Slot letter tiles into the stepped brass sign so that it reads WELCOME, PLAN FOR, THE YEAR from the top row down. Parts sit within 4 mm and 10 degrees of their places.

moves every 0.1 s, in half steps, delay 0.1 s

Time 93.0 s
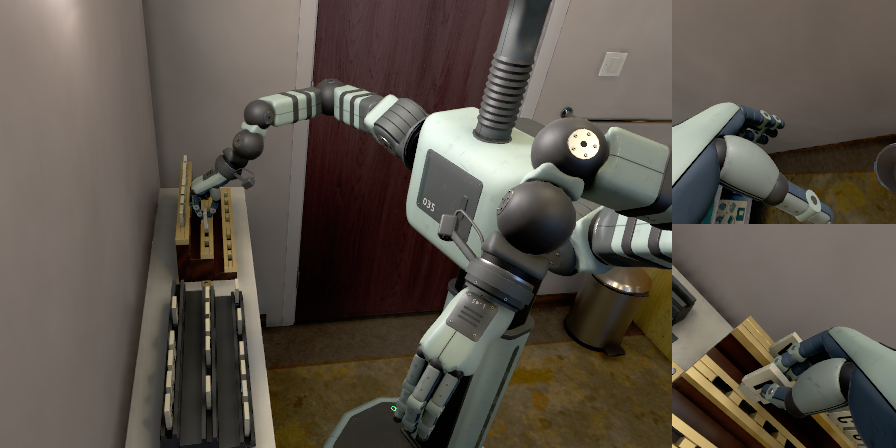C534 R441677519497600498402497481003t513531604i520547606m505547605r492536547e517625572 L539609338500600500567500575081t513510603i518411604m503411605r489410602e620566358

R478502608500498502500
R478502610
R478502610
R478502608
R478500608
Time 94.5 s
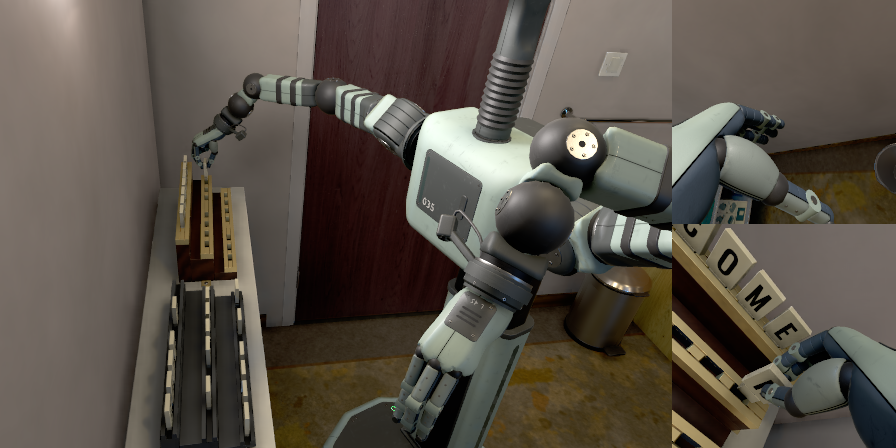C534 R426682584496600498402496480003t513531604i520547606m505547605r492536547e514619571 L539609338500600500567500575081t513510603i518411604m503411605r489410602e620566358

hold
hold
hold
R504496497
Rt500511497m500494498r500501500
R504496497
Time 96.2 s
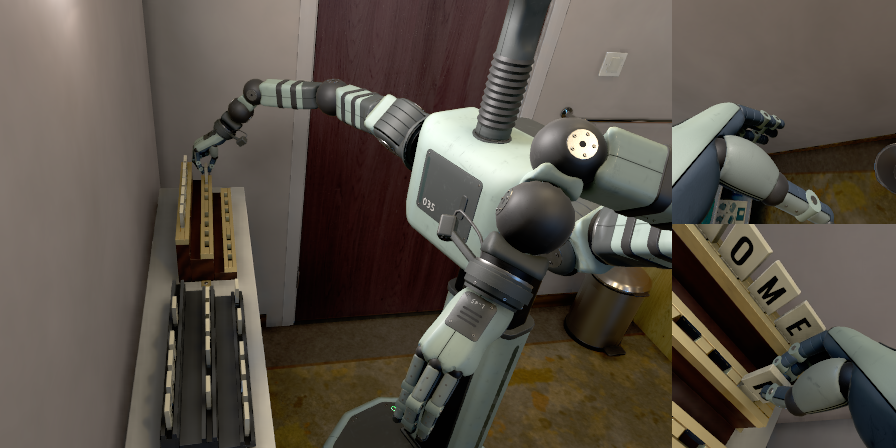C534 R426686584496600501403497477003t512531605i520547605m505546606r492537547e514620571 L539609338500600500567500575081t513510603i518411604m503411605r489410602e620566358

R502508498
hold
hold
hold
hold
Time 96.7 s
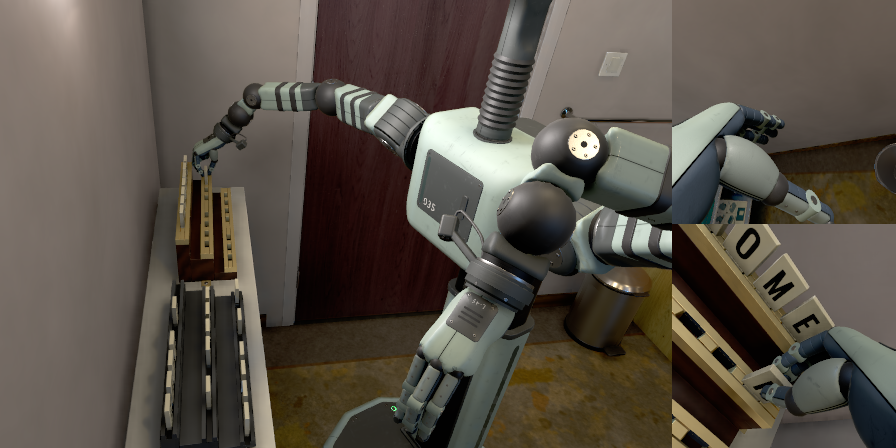C534 R426688584496600501403496477003t512531605i520547605m505546606r492537547e513620570 L539609338500600500567500575081t513510603i518411604m503411605r489410602e620566358

Rt501506498i499497499m500497499
Rt499500500i500500501m500499500
Rt500499500i500501500m500501500
hold
R504500501t500500499i500501499m500501499
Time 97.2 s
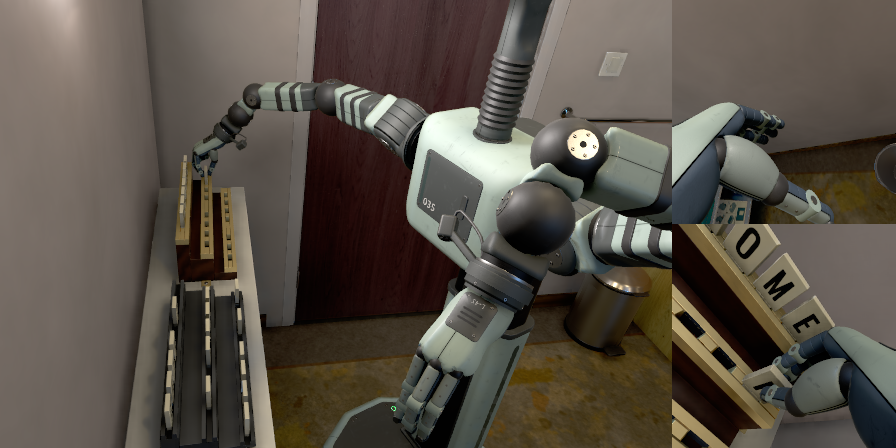C534 R426688584496600501403497477006t512529605i520547606m505547606r492537547e513620571 L539610338500600500567500575081t513510603i518411604m503411605r489410602e620566358

Rt500499500i500502500m500502500
Rt500495500i500505500m500505500
Rm500505500r500499504
Rt500498500
Rr500499504
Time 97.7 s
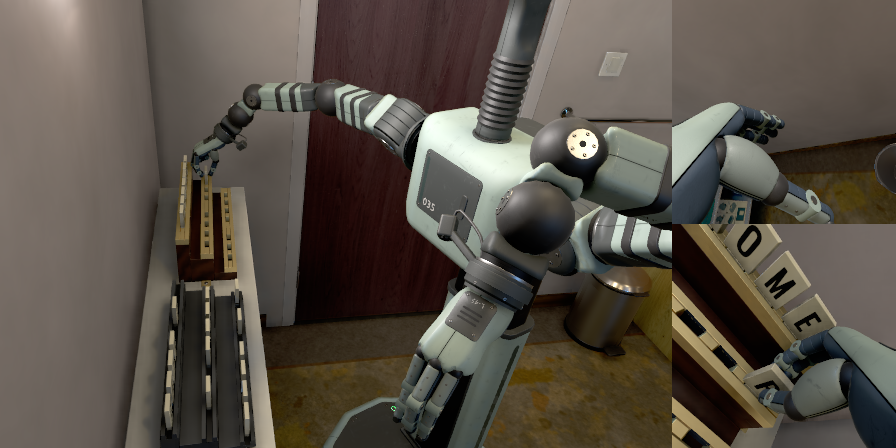C534 R426688584496600501403497477015t512524605i520552605m505552605r492536549e513620571 L539609338500600500567500575081t513510603i518411604m503411605r489410602e620566358

R502488500r500499504
R502474500r500499504
R505466493r500499503
R509466481r500499502
R517474460e527526512
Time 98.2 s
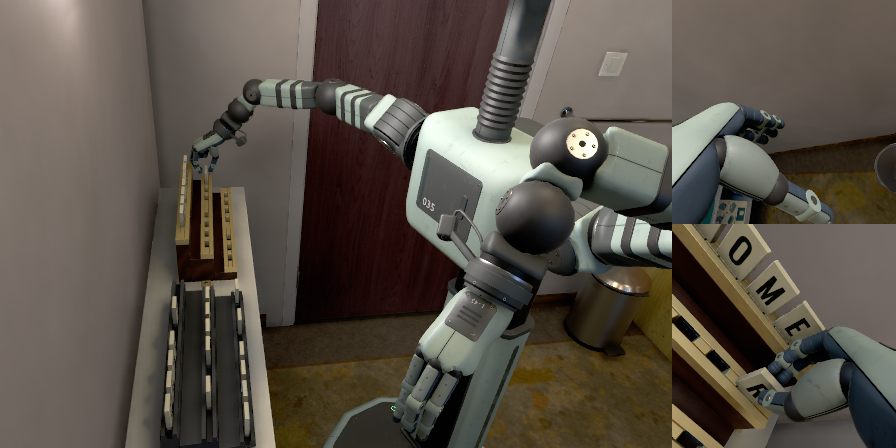C534 R426684583496600501403497478015t512525605i520553605m505553605r492534555e515620572 L539609338500600500567500575081t513510603i518411604m503411605r489410602e620566358

R525484435
R532492413t501498500i500503500m500502500
R535498402
R536504396
R536506394t500499500m500501500e522526501
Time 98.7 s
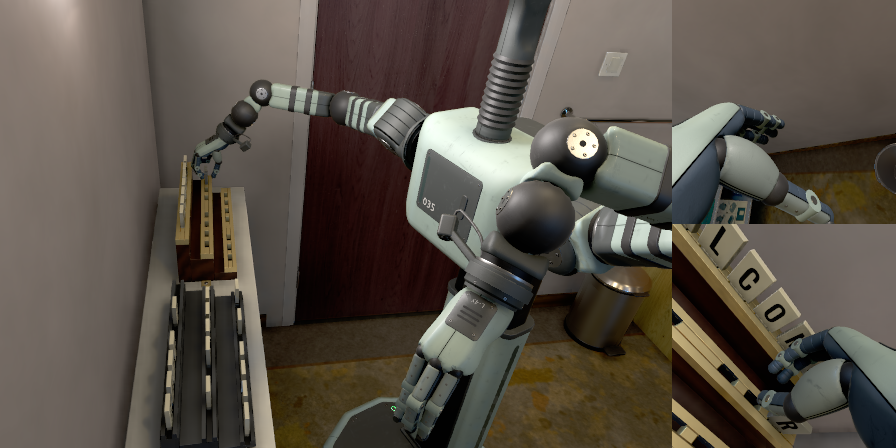C534 R433681563496600502403497478019t513523605i520555605m505555605r492534555e526629574 L539609338500600500567500575081t513510603i518411604m503411605r489410602e620566358

R536508396e512522498
R536508396e504516497
R536508396e495508495
R536506398498500498500e485500494
R536506398
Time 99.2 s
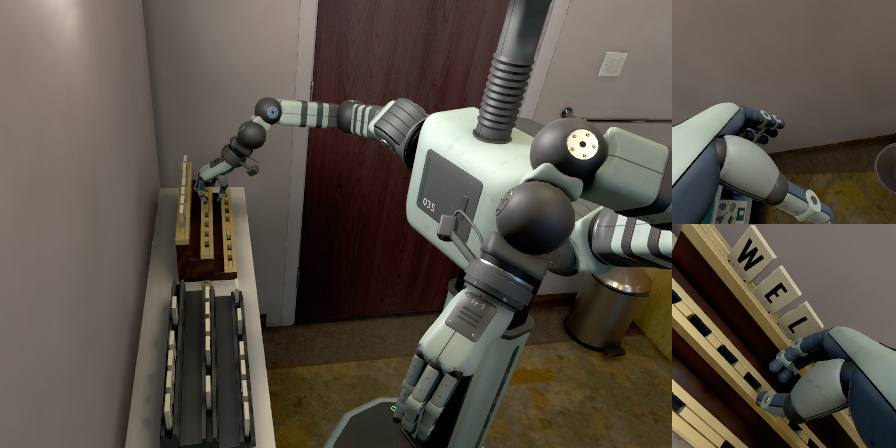C534 R442684536496600501403497478020t513523605i520556605m505556605r492534555e526633573 L539610338500600500567500575081t513510603i518411604m503411605r489410602e620566358

R536506398
R536508396
R534506396498502498500
R533506405
R528504423500502500500e399364442
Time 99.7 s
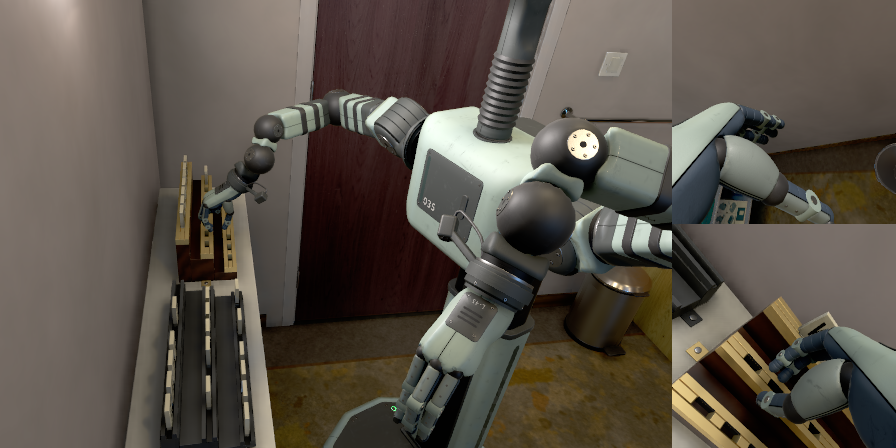C534 R450686509498600501402498479020t513523605i520556605m505556605r492534555e509617568 L539609338500600500567500575081t513510603i518411604m503411605r489410602e620566358

R527504431500502500500e410374420
R529506421e407402391
R530506407e411426365
R534508397e420444344
R534508396498502498500
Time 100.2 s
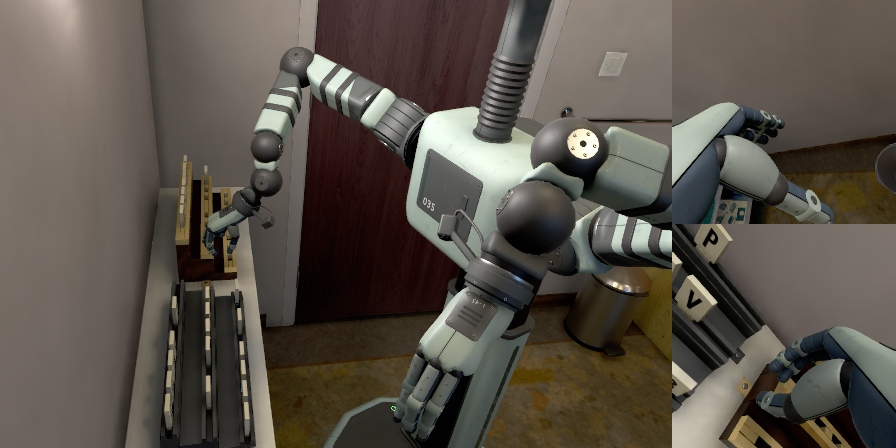C534 R457688487498600501402498479020t513523605i520556605m505556605r492534555e486592539 L539609338500600500567500575081t513510603i518411604m503411605r489410602e620566358

R534506396
R536506398
R535506400
R535506400
R534506397e512516377
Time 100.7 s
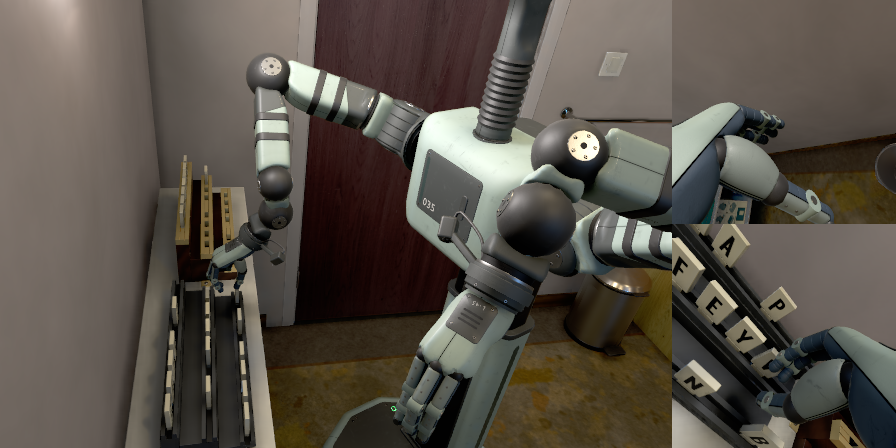C534 R466691459500600500402500480020t513523605i520556605m505556605r492534555e479590500 L539610338500600500567500575081t513510603i518411604m503411605r489410602e621566358

R534506397e519522389
R533508399
R533508401
R531510405
R530512411
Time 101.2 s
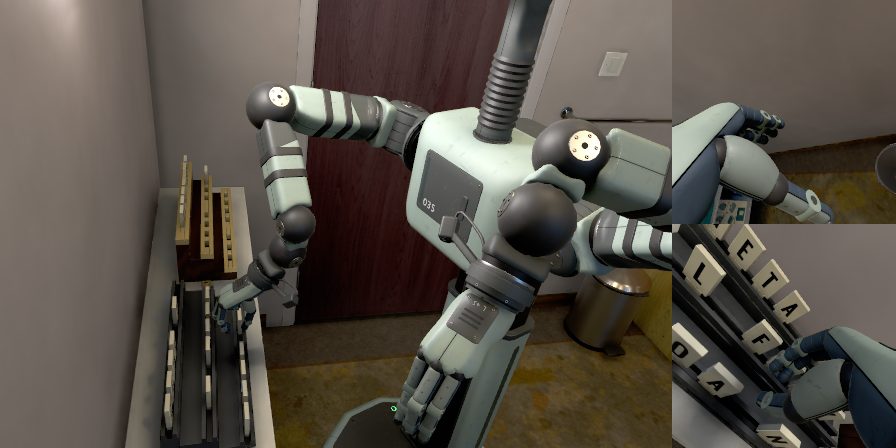C534 R475693432500600500402500480020t513523605i520556605m505556605r492534555e486595473 L539610338500600500567500575081t513510603i518411604m503411605r489410602e621566358

R523514432
R516516456
R507512479
R503504494
hold
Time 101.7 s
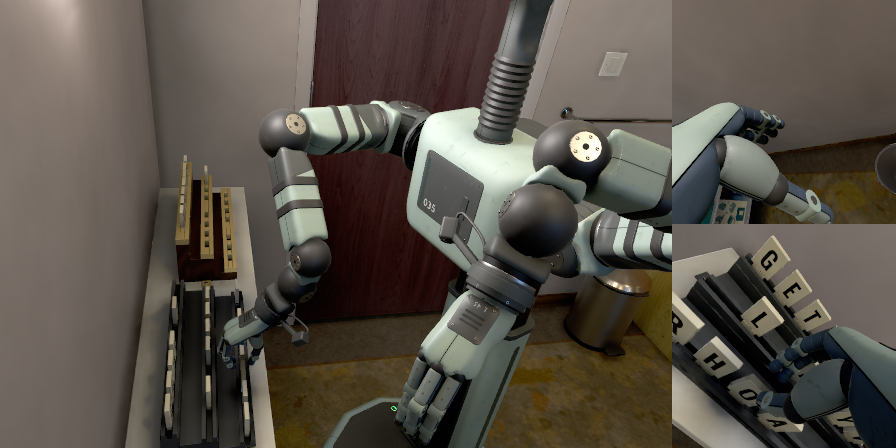C534 R479697418500600500402500480020t513523605i520556605m505556605r492534555e491600464 L539610338500600500567500575081t513510603i518411604m503411605r489410602e621566359

hold
hold
hold
R499498504
R497500506
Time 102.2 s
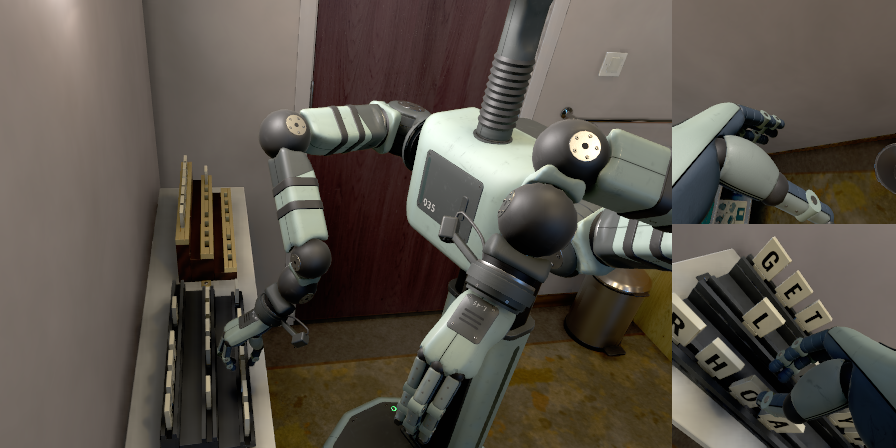C534 R479697418500600500402500480020t513523605i520556605m505556605r492534555e491600464 L539610338500600500567500575081t513510603i518411604m503411605r489410602e621566358

hold
hold
hold
R503508504
R505516505t500502500i500498500m500498500
R503524504t500505499m500498499
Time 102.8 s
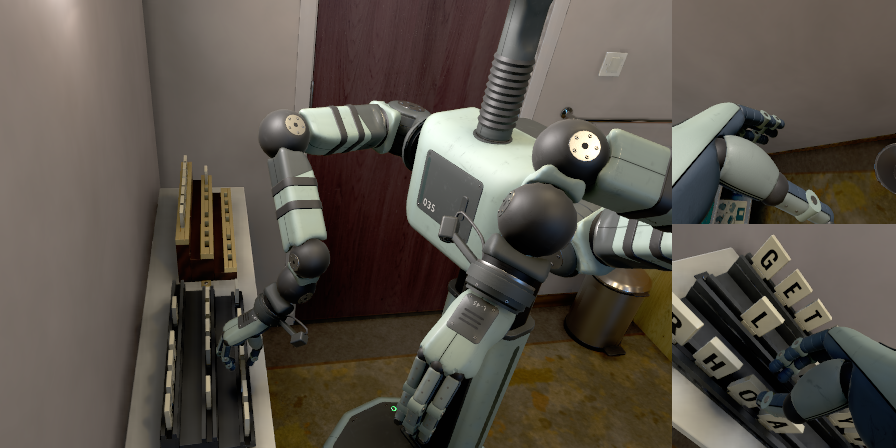C534 R479698419500600500402500480020t513523605i520556605m505555605r492534555e491601464 L539610338500600500567500575081t513510603i518411604m503411605r489410602e621566358

R501524504t500502500m500498500
R499520504t500504500i500496500m500496500
R502514502t500504500i500494500m500496500
R500506502t500505500i500494500m500495500
Rt500504500i500494500m500495500
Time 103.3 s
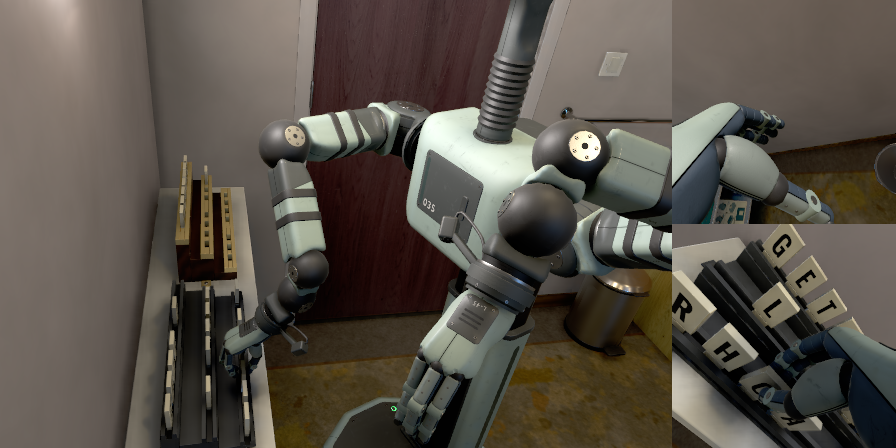C534 R479704419500600500402500480009t513529604i520550606m505550605r492534555e491605463 L539610338500600500567500575081t513510603i518411604m503411605r489410602e621566358

Rt500504500i500494500m500495500
R501496504t500501499i500498499m500499499
R501482504t500506498i499497499m500499499
R500462502t501511496i499496498m500497498r500500498e495480509
R499434506t501513496i499495498m500495498
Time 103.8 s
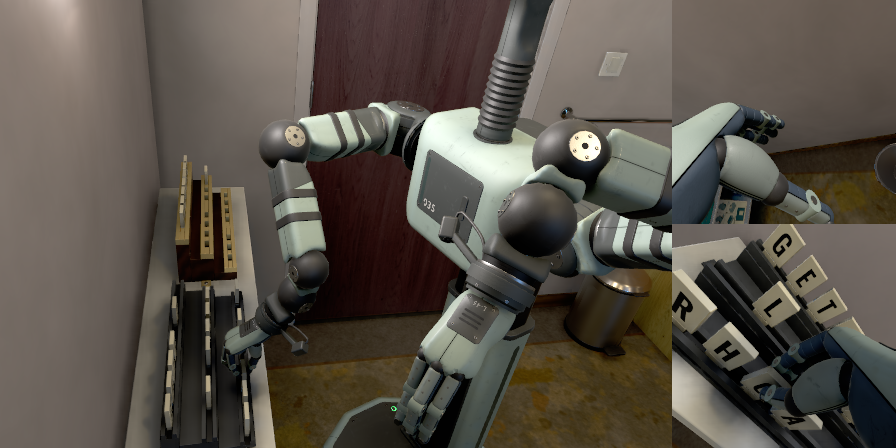C534 R479701419500600500402500480005t513530604i520547606m505548605r492534555e491602464 L539610338500600500567500575081t513510603i518411604m503411605r489410602e621566358

R498416514r500500497
R494410529i498494497m500494497
R488422549r500500498
R478450574r500500498
R470478593e467478584
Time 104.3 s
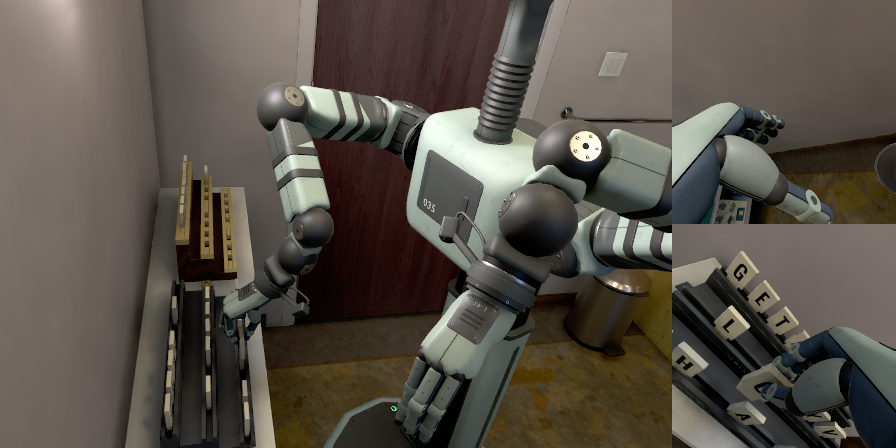C534 R477681426500600500402500480003t513531604i520547605m506548605r492534552e487586476 L539610338500600500567500575081t513510603i518411604m503411605r489410602e621566359

R466494604t502511496i499494498r500500498e465492596
R466498608e470496605
R467500611r500501498e477498614
R468498609e484502623
R468498609e494508634
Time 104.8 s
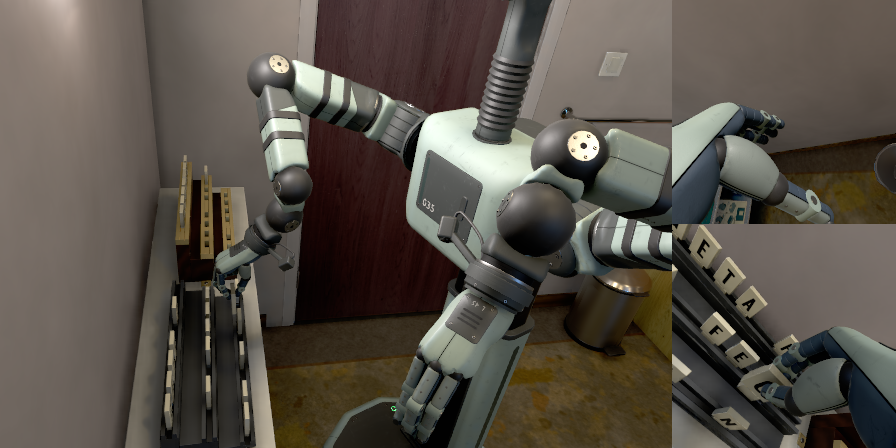C534 R468680453500600500402500480003t513531604i520547605m506547605r492534549e481585505 L539610338500600500567500575081t513510603i518411604m503411605r489410602e621566358

R465498610r500501499e508518642
R465500610500500502500
R468500609
R468498609r499501499
R468498607
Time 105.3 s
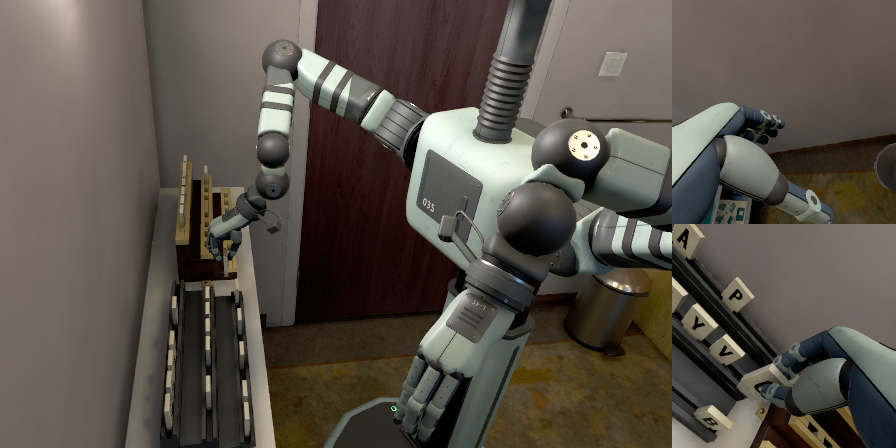C534 R459680482498600500402498480003t513531604i520547605m506547605r492535548e489592545 L539610338500600500567500575081t513510603i518411604m503411605r489410602e621566358

R468498607498500502500
R466500606
R468502605e606648581
R468502605500498500500e593620544
R470502607
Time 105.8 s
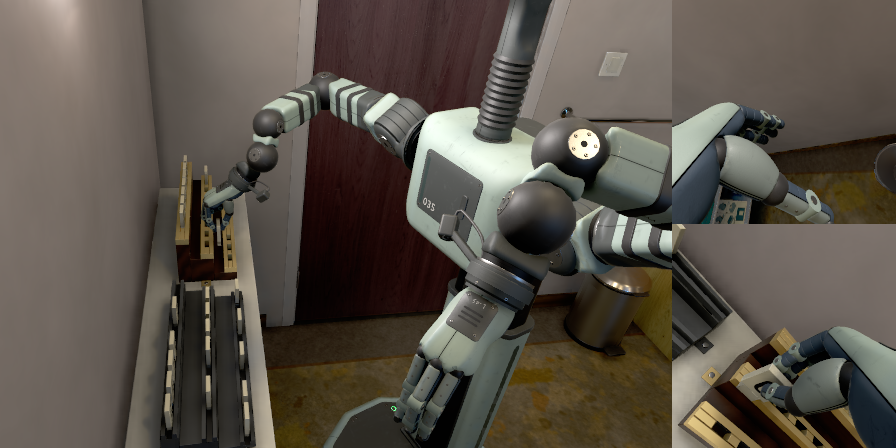C534 R449679510497600498402497481003t513531604i520547605m506547605r491536547e516624571 L539609338500600500567500575081t513510603i518411604m503411605r489410602e620566358

R468500607502500502500
R468498607
R468498607
R466496606e514510502
R466498606500500502500
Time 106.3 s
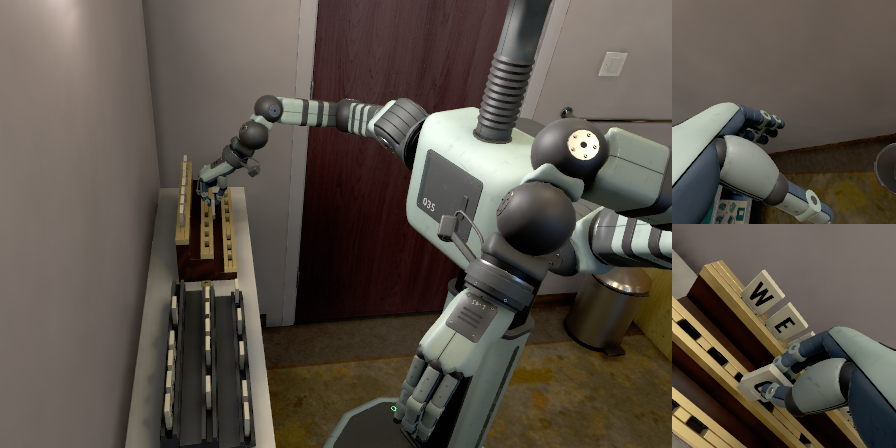C534 R440679538497600499402497480003t513531604i520547605m506547605r491536547e526633573 L539610338500600500567500575081t513510603i518411604m503411605r489410602e620566358

R466498606
R466500606
R467500601
R472502591
R479506570
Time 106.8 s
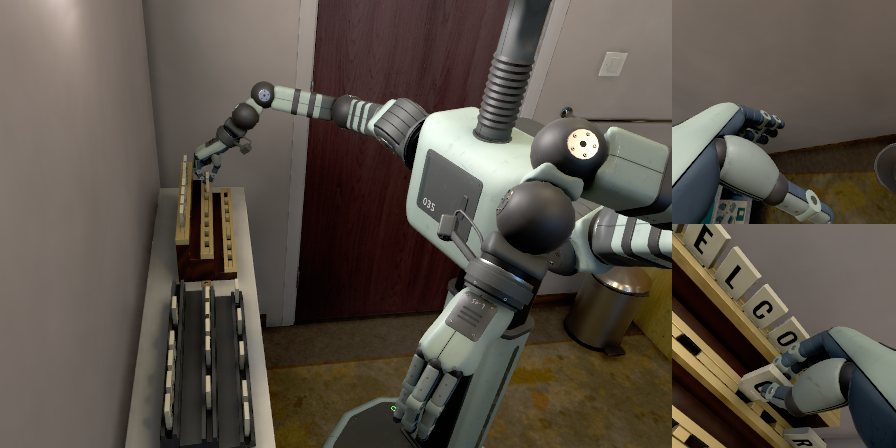C534 R431680565496600498402496480003t513531604i520547605m506547605r491536547e523627573 L539609338500600500567500575081t513510603i518411604m503411605r489410602e620566358

R488510545
R495506522
hold
hold
hold
